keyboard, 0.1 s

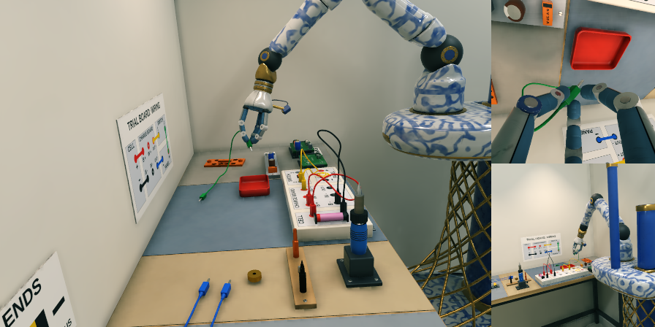R -7 294 1154, -31 92 -25, -33 -35 -87, 14, tips 0 -13 150, 17 10 146, -10 7 149. Base. Camera 1234, -3 31 95, 100 8 0

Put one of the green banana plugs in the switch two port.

> d10 f1 s4 i4 q1 j3 x14
